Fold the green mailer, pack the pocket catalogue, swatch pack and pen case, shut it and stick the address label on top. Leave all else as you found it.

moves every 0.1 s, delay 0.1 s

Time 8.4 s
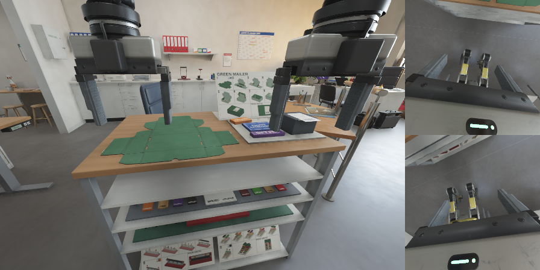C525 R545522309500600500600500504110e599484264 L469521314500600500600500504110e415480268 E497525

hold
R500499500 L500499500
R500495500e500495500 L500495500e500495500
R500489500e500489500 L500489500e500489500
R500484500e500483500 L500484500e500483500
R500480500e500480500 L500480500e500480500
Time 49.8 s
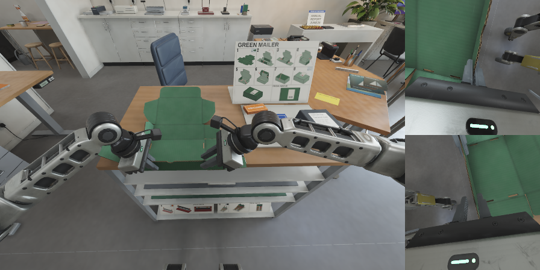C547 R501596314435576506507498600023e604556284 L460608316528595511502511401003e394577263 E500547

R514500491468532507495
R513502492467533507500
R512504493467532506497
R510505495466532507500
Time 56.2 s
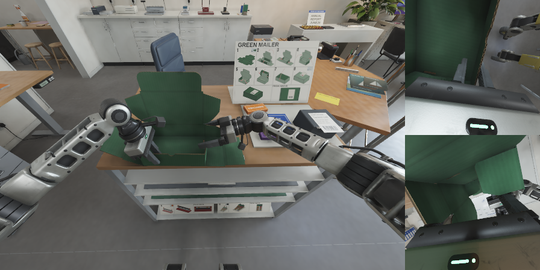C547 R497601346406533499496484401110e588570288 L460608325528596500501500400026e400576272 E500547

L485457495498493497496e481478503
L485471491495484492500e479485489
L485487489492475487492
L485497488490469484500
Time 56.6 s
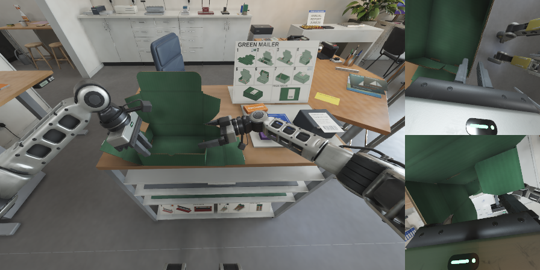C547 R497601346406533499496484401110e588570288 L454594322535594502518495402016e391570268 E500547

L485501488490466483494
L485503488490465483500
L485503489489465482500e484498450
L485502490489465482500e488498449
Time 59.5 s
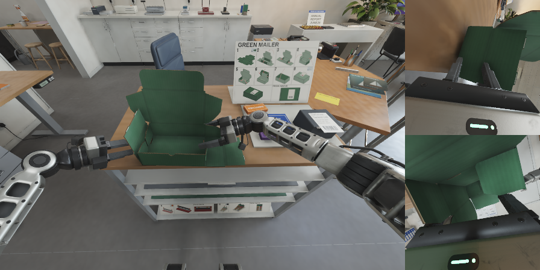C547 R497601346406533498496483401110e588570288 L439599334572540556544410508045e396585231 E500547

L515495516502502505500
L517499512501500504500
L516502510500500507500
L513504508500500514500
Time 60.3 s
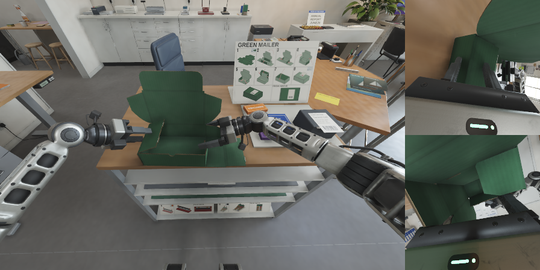C547 R497602346406533498496483402110e588570288 L448598344554564554577436499050e393581251 E500547

L503507504499500523497
L503508504499500523500
L502510504499500523500
L502514504499500524500
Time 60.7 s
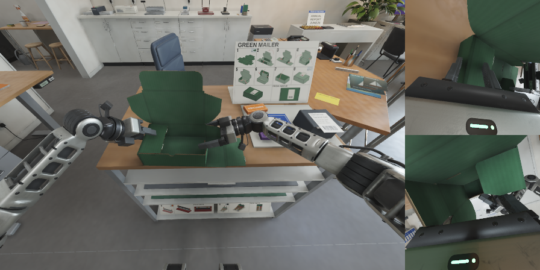C547 R497602346406533498496483402110e588570288 L449599346529578555594465499047e395579260 E500547

L502515504499500523500
L500515503500500519500
L499517502500500515497
L499520502499500509500
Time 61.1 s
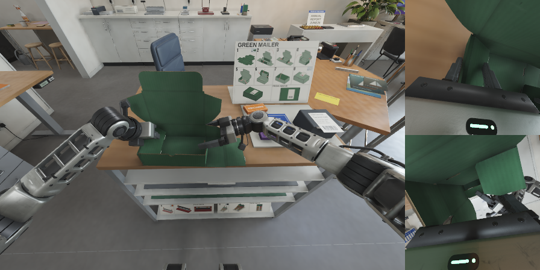C547 R497601346406533498496483402110e588570288 L450604347505583555600495499045e401580267 E500547

L499519502
L500513501
hold
hold
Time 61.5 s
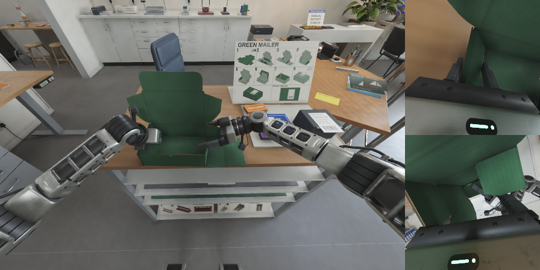C547 R497601346406533498496483402110e588570288 L450610347500584555600500499044e402582266 E500547

L499501501
L498501501500500500465
L493501502500501500500
R500508498501499499495 L489501503
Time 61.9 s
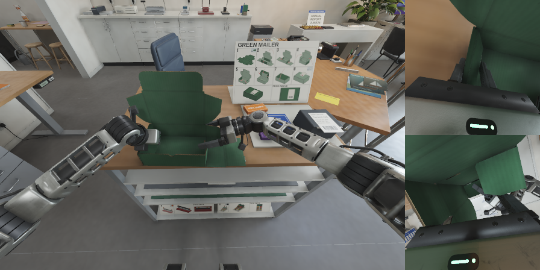C547 R498601346406534499495483402110e588569288 L447610348500584555600501499009e401581266 E500547

R498508496 L496502502
L497502502500500500500
L497503501
hold
L497504501
L498505501
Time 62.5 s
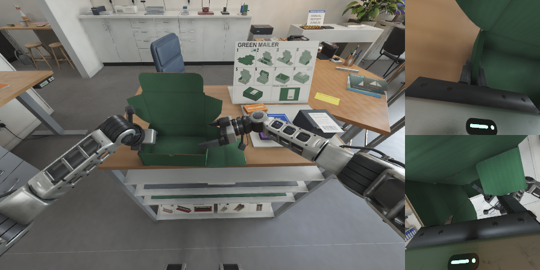C547 R497602346406534499496484401106e588570288 L447610348502584555600500497009e399581265 E500547

L497509501
L497513501
L498515501
L498518500
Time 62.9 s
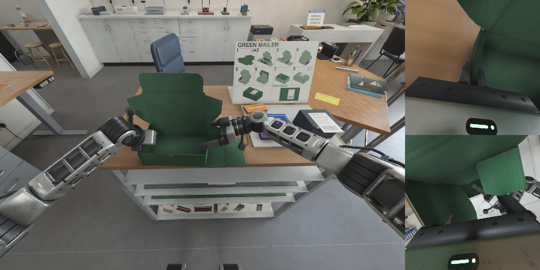C547 R497602346406534499496484401106e588570288 L447612348502583555600500497010e400581265 E500547

L498521500
L497524500
L497524500
L497521500
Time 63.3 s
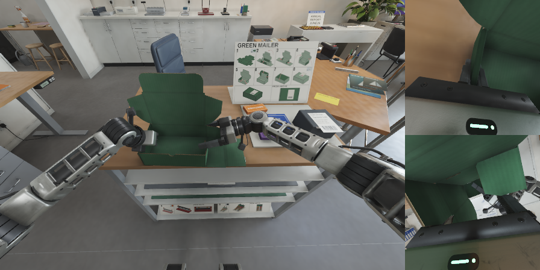C547 R497602347406533499496484401106e587570289 L446613349502584555600500497010e400581265 E500547

L498512501
L498503501500499501495
L498501502501499500495
L498501502503499500495
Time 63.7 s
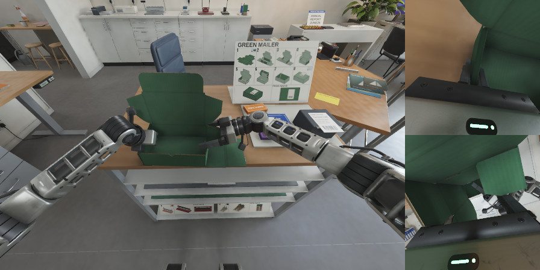C547 R497601346406533499496484401106e588570288 L447612348502585552600500497009e400581265 E500547

hold
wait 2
L499501503503500500508
L500501504
hold
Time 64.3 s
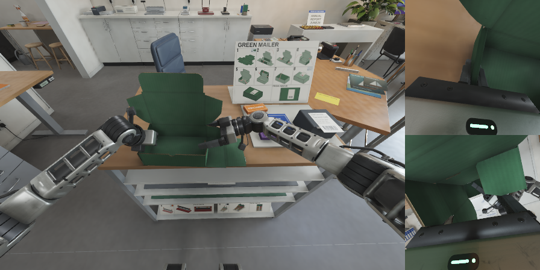C547 R497602346406534499496484401106e588570288 L447612348502585553600500497009e400581265 E500547

hold
L499505503
L499509503502500500500
L499513503
L499517503
L499521503
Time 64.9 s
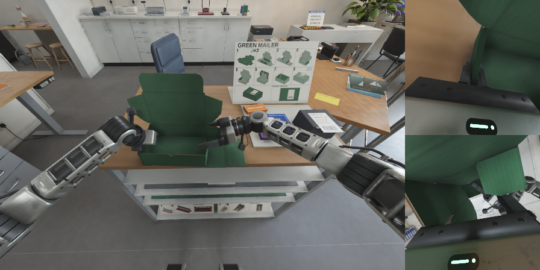C547 R497602346406534499496484401106e588570289 L447612348502584554600500497010e400581266 E500547

L499524502
L499524502
L499522502
L499513502
L499503502501500500490
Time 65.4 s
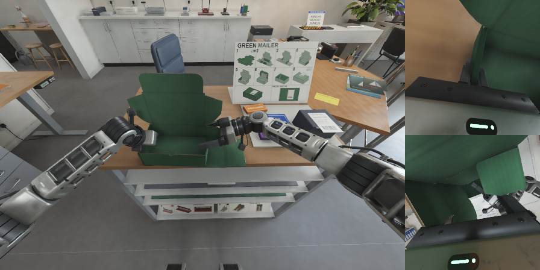C547 R497602346406534499496484401106e587570289 L447613349502584554600500497009e400581266 E500547

L499501503
L500501503
hold
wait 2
L500501503502500500508
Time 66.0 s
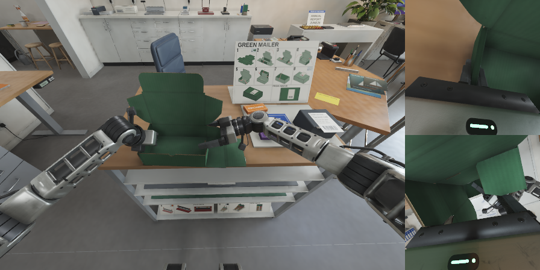C547 R497601346406534499496484401106e588570288 L447612348502585553600500497009e400581265 E500547

hold
L500505503
L500509503
L499513503
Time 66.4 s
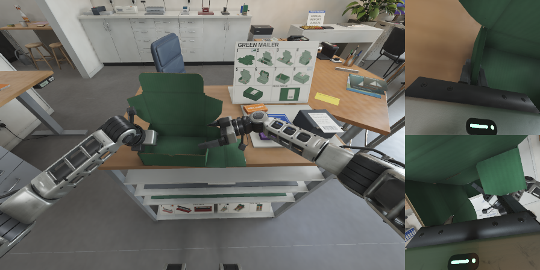C547 R497602346406534499496484401106e588570288 L447612348502585553600500496009e400581265 E500547

L499517503
L499520503
L499524503
hold
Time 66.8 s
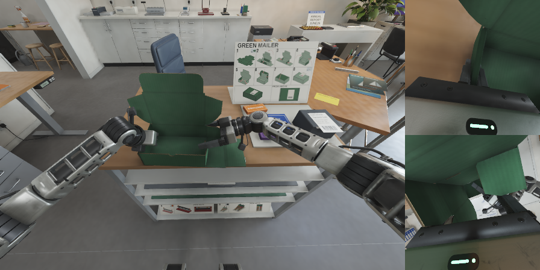C547 R497602347406534499496484401106e587570289 L447613349502584554600500496010e400581266 E500547

L499524502
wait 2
L499511502
L499500502501500500510
L500498503502500500503
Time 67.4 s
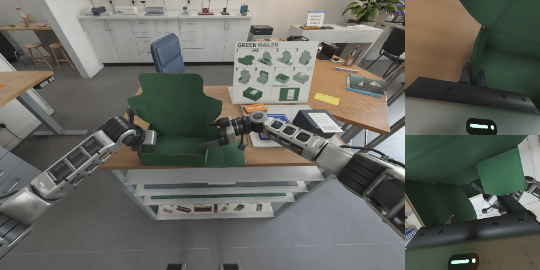C547 R497601346406534498496484401106e588570288 L447612348502585553600500496012e400581265 E500547

hold
L500504502
L499508501
L499511501
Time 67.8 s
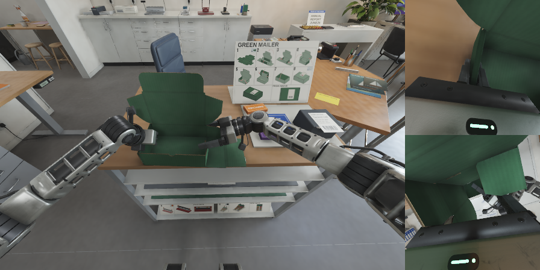C547 R497602346406534499496484401106e588570288 L447612348502584554600500496013e400581265 E500547

L499514501
hold
L499513501
hold
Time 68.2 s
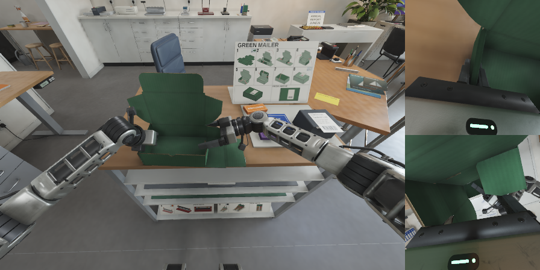C547 R497602346406534499496484401106e588570288 L447612349502584554600500496013e400581265 E500547

hold
L499509501
L499506501
hold
L499506502502500500496
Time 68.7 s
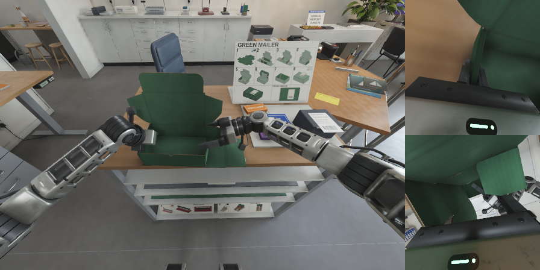C547 R497602346406534498496484401106e588570288 L447612348502585553600500496013e400581265 E500547

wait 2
L499510502
L499515501
L499519501
L499522501
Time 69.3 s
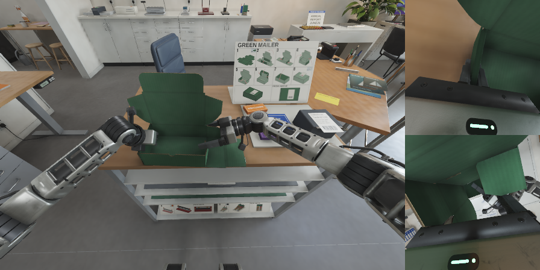C547 R497602346406534499496484401106e588570288 L447612349502584554600500496010e400581265 E500547

L499523501
L499521501500500500500
L499512501
L499503501e497498499
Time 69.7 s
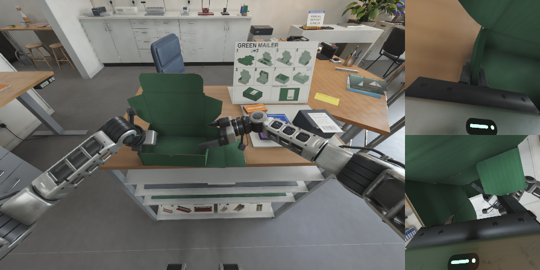C547 R497602346406534499496484401106e588570288 L447613349502584554600500496010e400581266 E500547

L499501502
L500501502
hold
hold
L500500502503500500506
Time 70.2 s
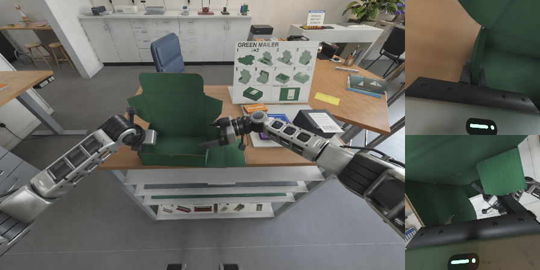C547 R497602346406534498496484401106e588570288 L447612348502585553600500496009e400581266 E500547

L499499502502500500515
L499499502
L499498502
hold
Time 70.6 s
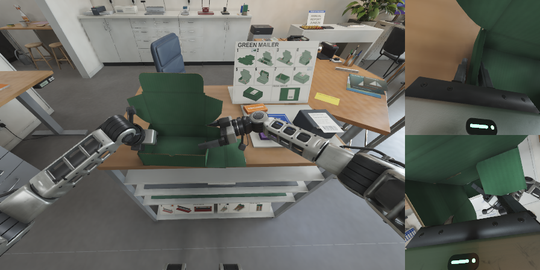C547 R497602346406534498496484401106e588570288 L447612348502585553600500496025e400580265 E500547

hold
hold
L500501500
hold
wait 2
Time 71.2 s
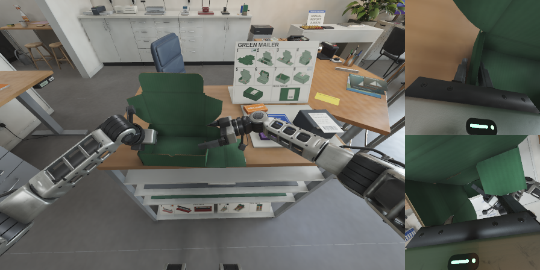C547 R497602346406534498496484401106e588570288 L447611348502584554600500496025e400580265 E500547

hold
L500502501500500501492
L500503501500500502485
L499502501500500503500
L499502500500500503500
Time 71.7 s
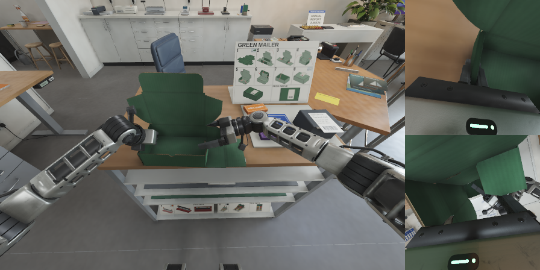C547 R497602346406534498496484401106e588570288 L447611348501584554600501496010e400581266 E500547

hold
L500503500
L500506500
L500510500
L500514500
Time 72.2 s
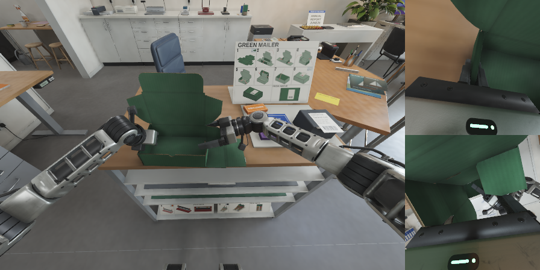C547 R497602346406534498496484401106e588570288 L447612349500584555600503496011e400581266 E500547

L500517500
L499520500
L499522500500500502500
L499522500
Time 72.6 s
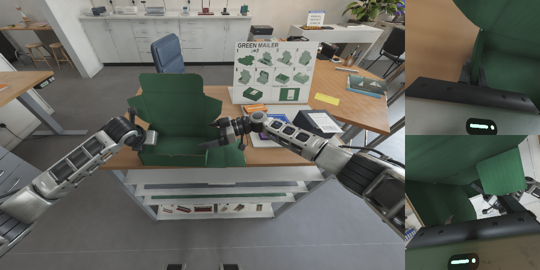C547 R497602346406534498496484401106e587570289 L447612349500584555600503496011e400581266 E500547

L499520500
L500512500
L500504501
L500502501
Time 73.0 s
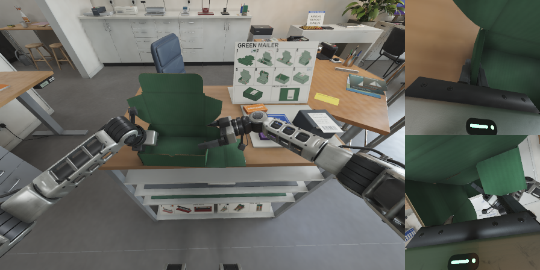C547 R497602346406534498496484401106e588570288 L446613349500585553600503496011e400581266 E500547

hold
hold
L500501501502499499504
L501499501502499497495
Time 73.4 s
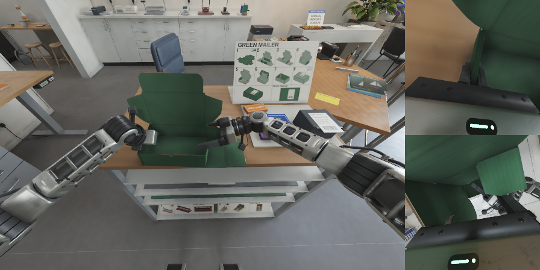C547 R497602346406534498496484401106e588570288 L447612348500585553600502496010e400581266 E500547

hold
L500500501502500499500
hold
L500501501
L500504501
L500508501
L500512501
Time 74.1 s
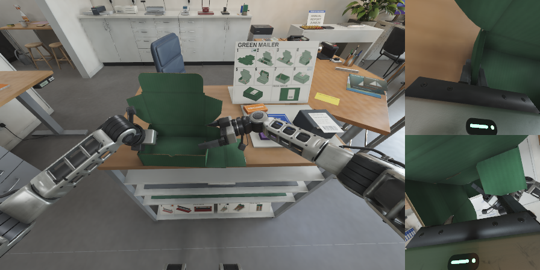C547 R497602346406534498496484401106e588570288 L447612348502585553600500497009e400581265 E500547

L500516501
L500520501
L500523500
hold
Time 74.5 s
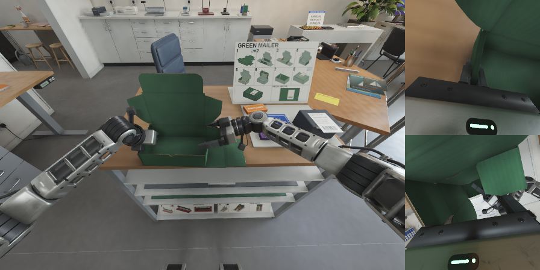C547 R497602346406534498496484401106e587570289 L447612349502584554600500497009e400581266 E500547

L500524500
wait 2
L500512500
L500503500500500500510
L499501500
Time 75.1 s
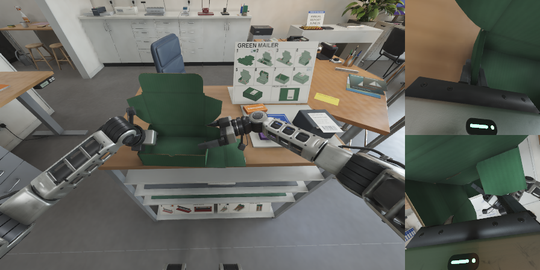C547 R497602346406534498496484401106e588570288 L447612349502584555600500497009e400581265 E500547

hold
L498504501
L498508501
L498510500
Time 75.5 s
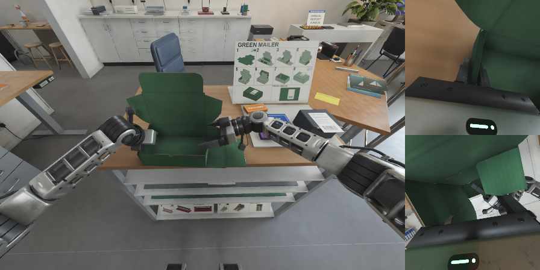C547 R497602346406534498496484401106e588570288 L447612348502584555600500497019e400581265 E500547

L498512500
L497512500
hold
L496512501
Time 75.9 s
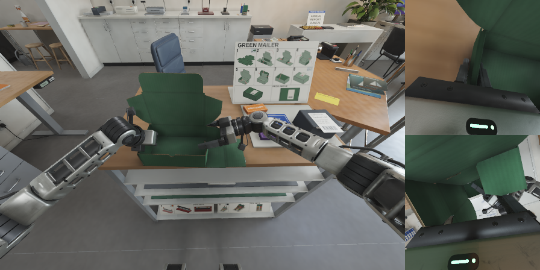C547 R497602346406534498496484401106e588570288 L447612348502584554600500497019e400581265 E500547

L495511501
L494511501
hold
L493511501
L492511501
hold
L491511501
L491514501
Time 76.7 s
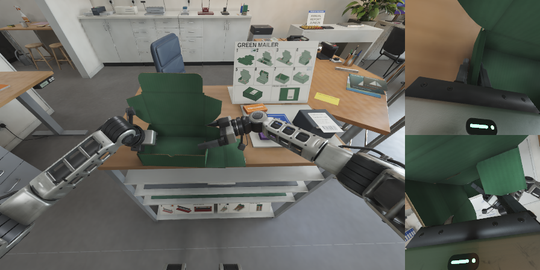C547 R496602346406534498496484401106e587570288 L446612348502584554600500497020e399581265 E500547

L492516501
L492519501
L492521501
L492521501
hold
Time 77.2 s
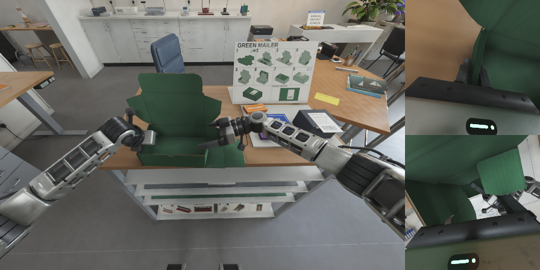C547 R496602346406533498496484401106e587570289 L446613349502584554600499497019e399581265 E500547

hold
L495510501
L498500501
L498498501
hold
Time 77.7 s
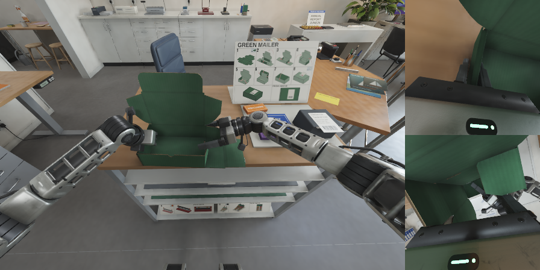C547 R497601345406533498496484401106e588570288 L446612348502585553600500497019e400581265 E500547

hold
hold
L497502501
L496502501
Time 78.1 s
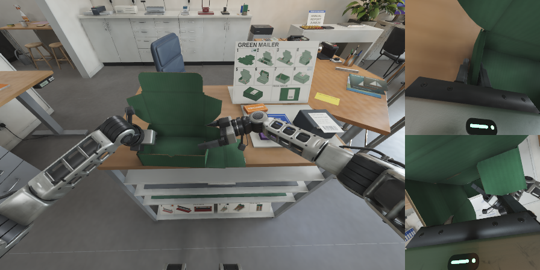C547 R497602345406533498496484401106e588570288 L446612348502584554600500497019e400581264 E500547

hold
L496502501
hold
L496502501
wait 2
L495502501
hold
L495502501
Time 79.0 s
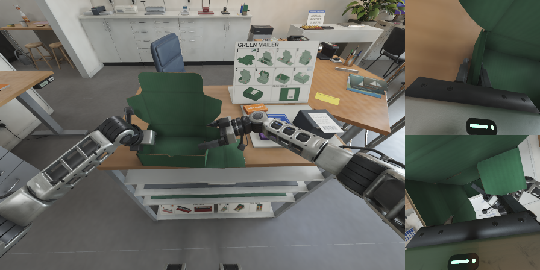C547 R497602345406533498496484401106e588570288 L445612348502584554600500497019e399581264 E500547

L495503501
L496506501
L496510501
L496514501
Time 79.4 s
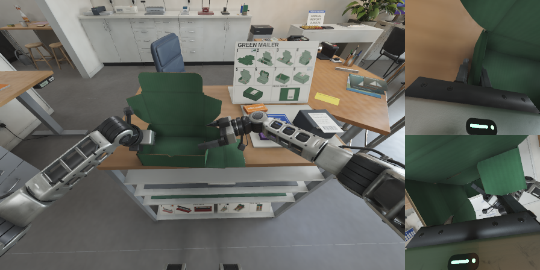C547 R497602346406533498496484401106e588570288 L445612348503583555600499496019e399581264 E500547

L496518501
L495521501
L495524501
hold
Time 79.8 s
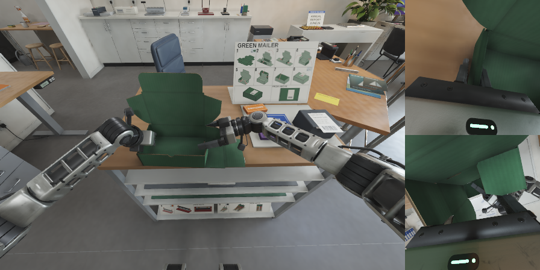C547 R496602346406533498496484401106e587570289 L445613349503584554600499496019e399581264 E500547

L495523501
hold
hold
L498510502e498500498
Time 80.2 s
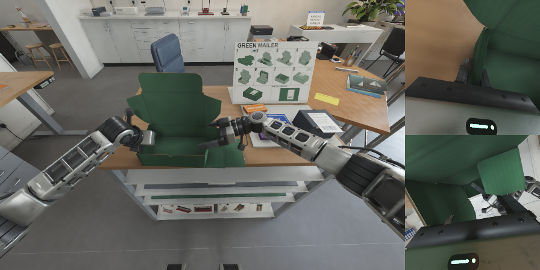C547 R496602346406533498496484401106e587570289 L445613349503585553600499496019e399581265 E500547

L501499502
L503497503
L504498503503500501496
R501507499500500499500 L503500501
